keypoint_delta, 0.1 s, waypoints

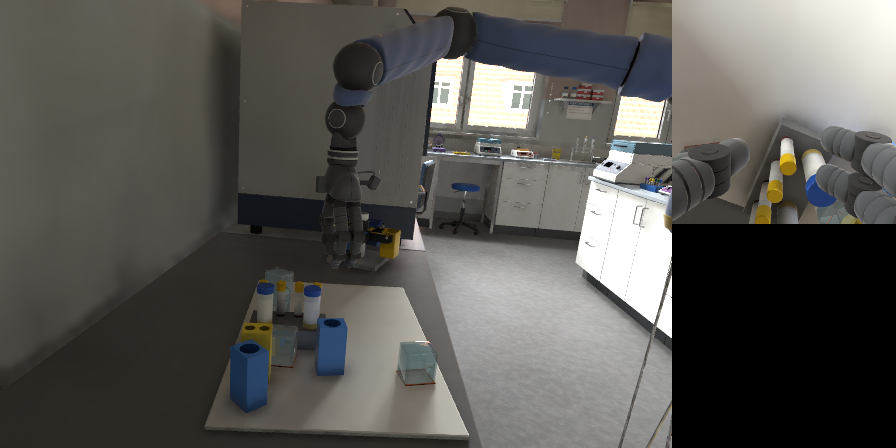R 19 279 918, 0 100 0, 36 0 -93, 50, tips 0 -37 177, 15 36 178, -15 35 178. Base. Camera 463, 2 24 97, 100 -7 0

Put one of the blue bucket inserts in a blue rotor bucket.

R500503465499500493500500504t500500500i500500500m500500500 B500500500
